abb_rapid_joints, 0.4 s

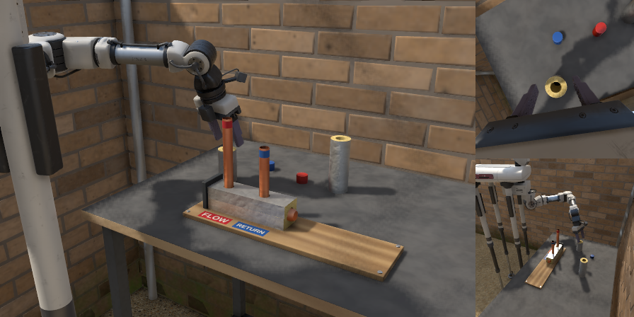R joints -22 95 90 113 -77 -76 122, 685 -301 114, 29 -20 -93, -56 -83 1, 68. Torso joints 673. Base. Camera -423 -567 483, 92 20 -35, 21 -98 -2
MoveAbsJ [-22.4,94.8,90.2,112.5,-76.9,-76.4,121.6], vmax, fine, tool0;
g_MoveTo 67.8;
Set_torso [672.9];
Set_base [0.0,0.0,0.0];

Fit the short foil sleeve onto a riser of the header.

MoveAbsJ [-22.3,91.4,94.7,112.7,-71.8,-73.8,120.4], vmax, fine, tool0;
g_MoveTo 54.1;
Set_torso [674.8];
Set_base [-0.1,-0.2,0.0];
